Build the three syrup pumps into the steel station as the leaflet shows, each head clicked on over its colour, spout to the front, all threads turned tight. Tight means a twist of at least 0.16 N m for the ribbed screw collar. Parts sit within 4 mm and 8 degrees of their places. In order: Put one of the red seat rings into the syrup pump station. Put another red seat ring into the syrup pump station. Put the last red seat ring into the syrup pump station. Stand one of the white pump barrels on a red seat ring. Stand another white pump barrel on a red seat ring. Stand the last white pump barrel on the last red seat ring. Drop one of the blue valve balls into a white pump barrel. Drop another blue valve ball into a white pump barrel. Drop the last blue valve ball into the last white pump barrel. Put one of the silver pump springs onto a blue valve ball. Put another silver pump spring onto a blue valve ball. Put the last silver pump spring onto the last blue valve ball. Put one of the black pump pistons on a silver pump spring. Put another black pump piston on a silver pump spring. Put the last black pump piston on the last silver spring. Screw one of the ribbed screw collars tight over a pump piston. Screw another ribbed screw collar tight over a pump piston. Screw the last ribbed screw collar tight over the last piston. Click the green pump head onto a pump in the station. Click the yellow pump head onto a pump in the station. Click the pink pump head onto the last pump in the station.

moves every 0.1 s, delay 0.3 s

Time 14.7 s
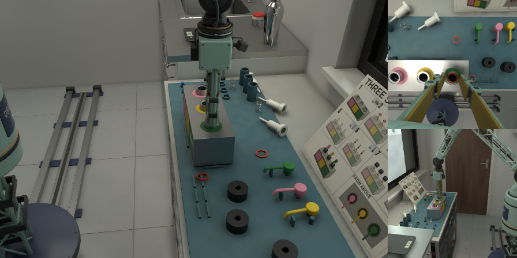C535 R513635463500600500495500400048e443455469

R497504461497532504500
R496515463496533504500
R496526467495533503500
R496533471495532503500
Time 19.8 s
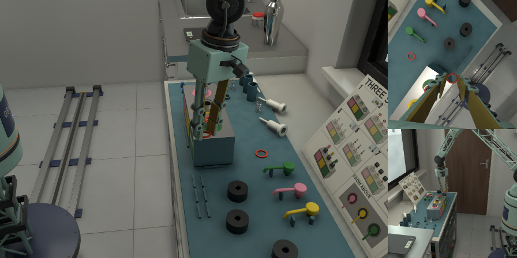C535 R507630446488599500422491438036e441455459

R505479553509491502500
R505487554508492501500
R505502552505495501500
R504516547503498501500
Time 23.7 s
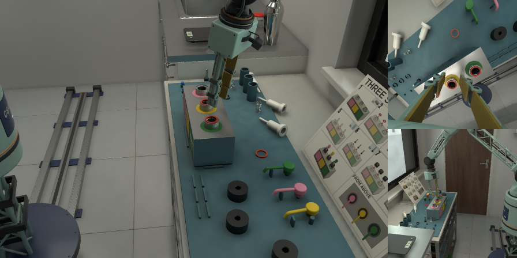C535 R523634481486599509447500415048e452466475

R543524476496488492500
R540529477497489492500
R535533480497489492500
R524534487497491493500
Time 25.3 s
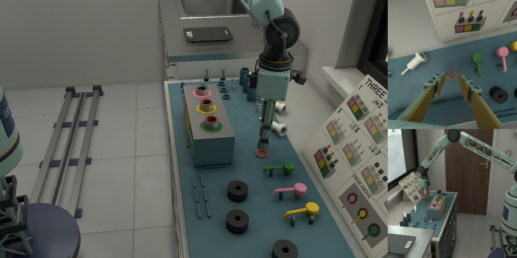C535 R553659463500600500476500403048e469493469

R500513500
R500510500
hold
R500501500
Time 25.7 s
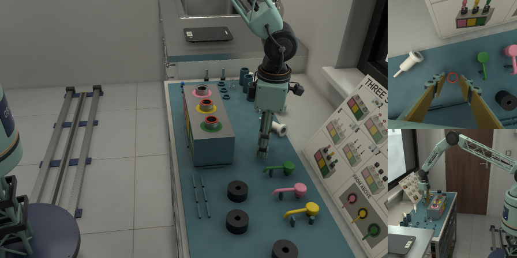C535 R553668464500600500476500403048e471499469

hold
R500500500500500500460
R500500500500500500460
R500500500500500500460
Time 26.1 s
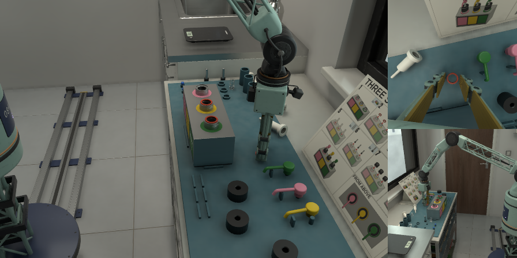C535 R553669464500600500476500403048e472499469

R500500500500500500462
hold
hold
R498485502500499500500
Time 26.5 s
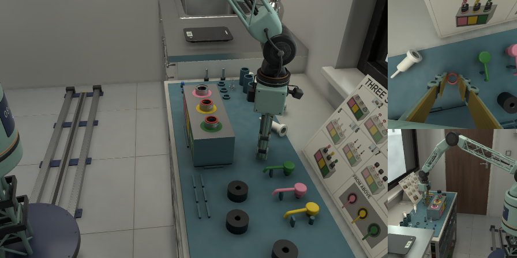C535 R553669464500600500476500403037e472499469

R494470506500498500500
R486460515500496500500
R479462524500494501500
R473464530500494502500
R470466531500493502500
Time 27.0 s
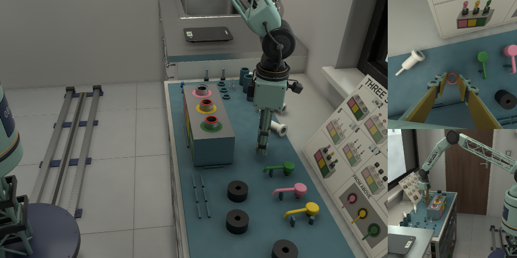C535 R551661466501600500478500402037e467489471

R469470533500493503500
R468472534500493503500
R467473535501492503500
R466475536501492503500
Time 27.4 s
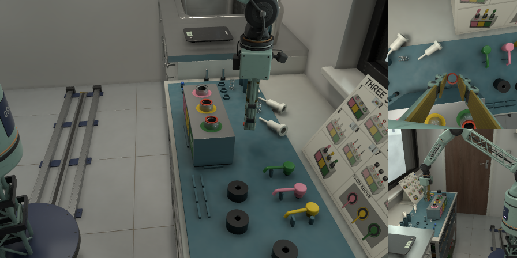C535 R540646478503600499488500401037e457472480

R466477536501493502500
R466480537500493502500
R464483538500493503500
R465488537501494503500
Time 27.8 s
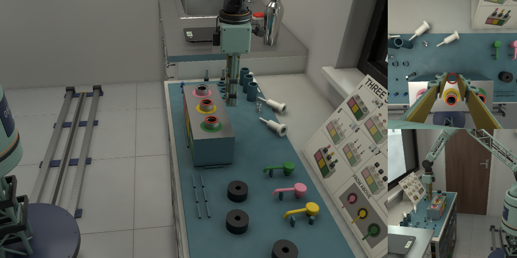C535 R525634494502600499499499400037e446458489

R472500530501495503500
R481509520501496502500
R492512510
R497508503
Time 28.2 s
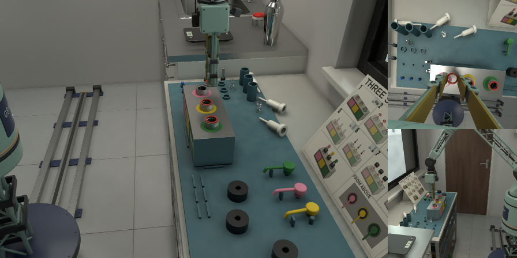C535 R510628510502600499509499400037e437450499

R500504500
hold
hold
hold
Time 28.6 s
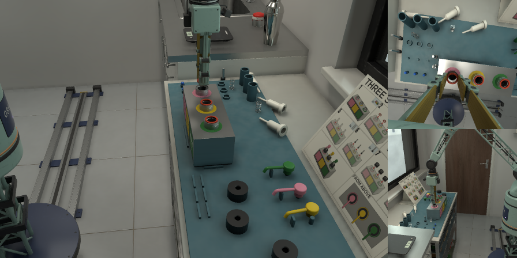C535 R507632513500600500511500401037e438452500

hold
R499507500
R498512500
R499513500
R500507500
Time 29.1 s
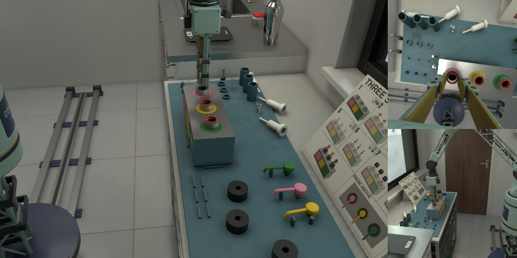C535 R507632513500600500511500401037e439453500

R500503500
R500501500
hold
hold
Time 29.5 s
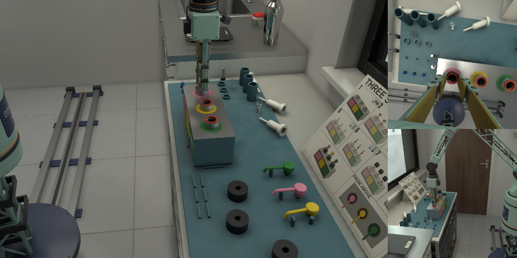C535 R506636513500600500511500401037e441454501

R500501500500500500511
hold
hold
hold
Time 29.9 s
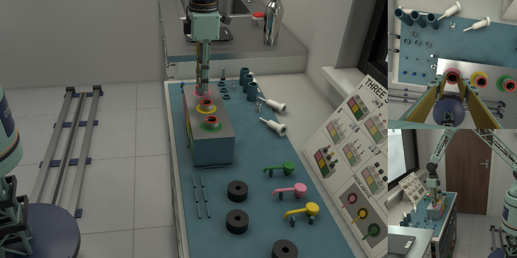C535 R506636513500600500511500401037e441455501

hold
hold
R511492500501503501505
R524486501502506502500
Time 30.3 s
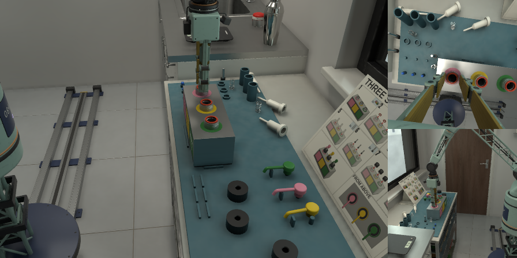C535 R506637513500600500511500401048e441455501

R539491501503510503500
R550501502504514504500
R556508502504516504500
R556510502505517504500
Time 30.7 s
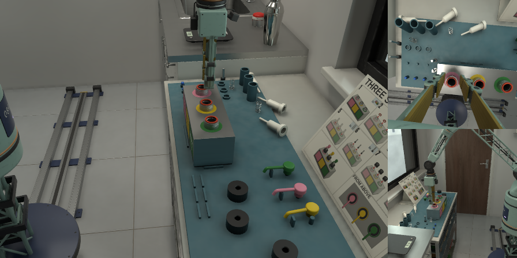C535 R516633514498600502503503400053e444457499

R555512502506517503500
R556514502506518502500
R555515503506519502500
R555516503506519502500
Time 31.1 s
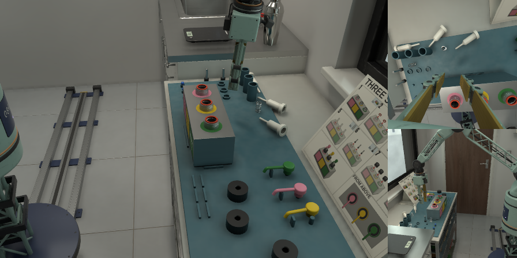C535 R540636515491599510478507403053e458476495

R555519503506518502500
R552519504506517502500
R547520504506515501500
R543521504505513500500
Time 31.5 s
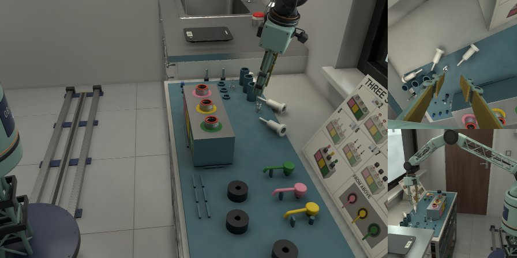C535 R563642516487597519452511413053e472501491

R536522505505512499500
R528525506504510499500
R518523505503507499500
R508516505502504498500
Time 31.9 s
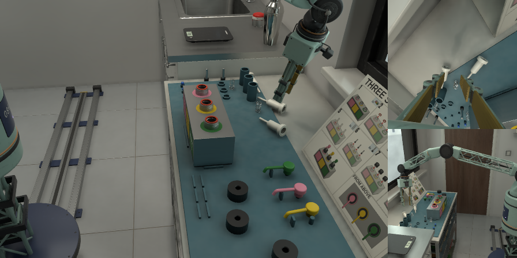C535 R581650518487596527435512425053e481529488

R502508503
hold
hold
hold
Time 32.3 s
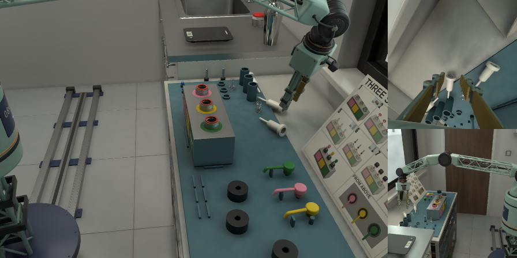C535 R585657520489595530430514430053e483539488

hold
hold
R499510505
R497519509
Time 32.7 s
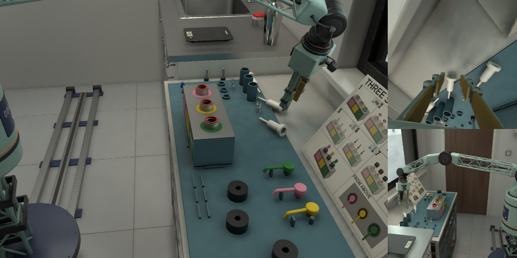C535 R586658520490595530430515430053e483537488

R497524510
R498518507
R499513504
R499510503
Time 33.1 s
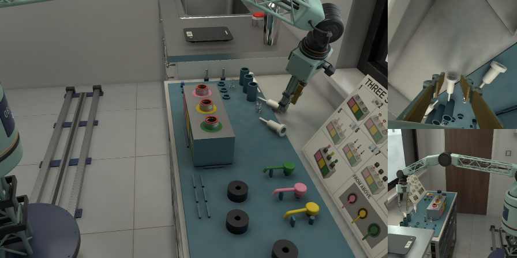C535 R585664523490595530430515430053e483541490

hold
hold
hold
R500500500500500500460
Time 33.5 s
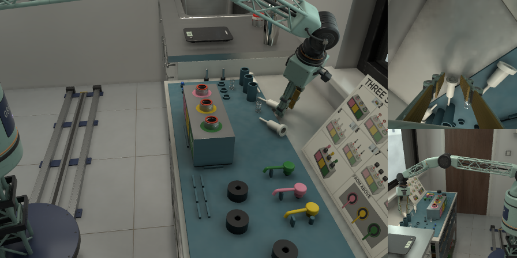C535 R584669524490595530430515430053e484543490

R500501500500500500460
R500501500500500500460
R500500500500500500460
hold
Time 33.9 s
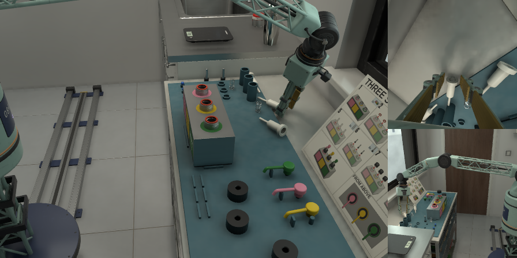C535 R584668524490595530430515430041e484543490

hold
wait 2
R500487500
R500474500
R499461499499500500500
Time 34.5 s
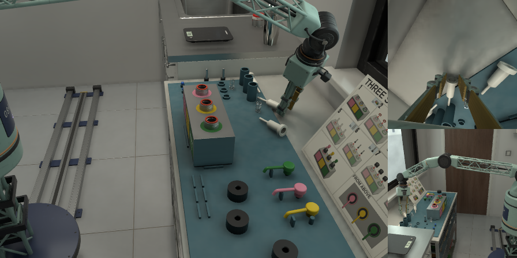C535 R584668524490595530430515430039e484543490

R498458499498501500500
R492460494493504500500
R486466488487507499500
R481469484483509499500
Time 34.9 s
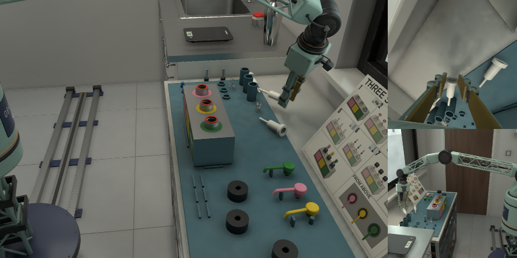C535 R584654524492595529430515431039e481530491

R475469480479511499500
R470468477476513499500
R466469473472515499500
R464469471470516500500
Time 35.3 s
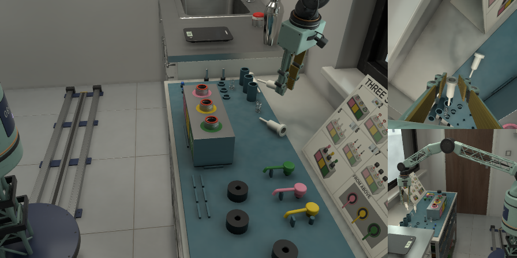C535 R576640517497599510421504439039e473504496

R463471471468517500500
R462471470467518500500
R462473469467518499500
R461474468466519499500
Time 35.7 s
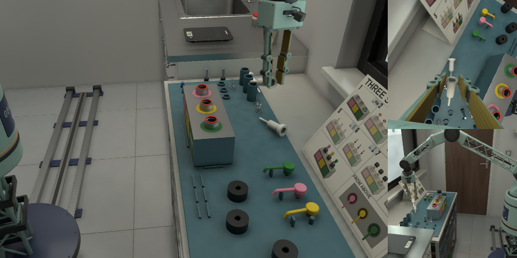C535 R560627505499597474408489462039e462485507

R461475468466519499500
R461475469467519499500
R460477468468518500500
R459479468469518500500
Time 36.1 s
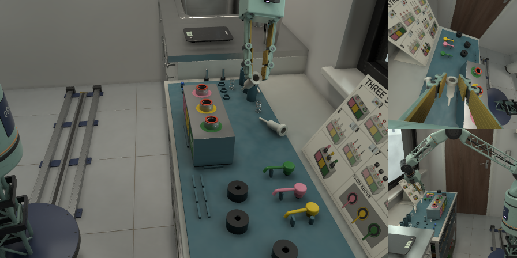C535 R543616491491577437402484494039e458483517

R458483467470518499500
R458486468472516500500
R465495473478514500500
R475505481483511500500
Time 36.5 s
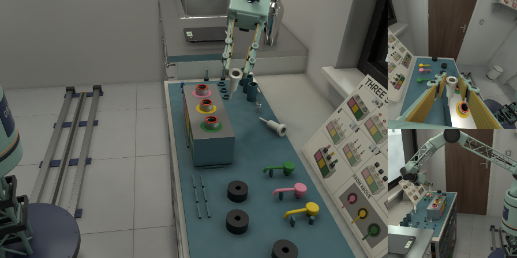C535 R526606477475547416403492524039e461490521

R487510490490507501500
R496509497
R499506500
hold
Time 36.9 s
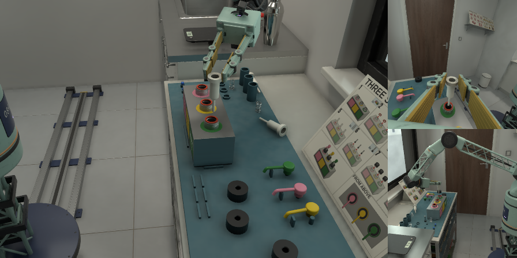C535 R514606468462527411408500539039e466500520

hold
hold
hold
R500515499
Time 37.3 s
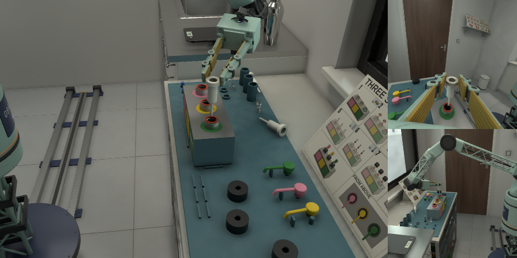C535 R514608468461526411408500540039e467502520

R500530498501500499500
R500536498
R500533499
R500530499
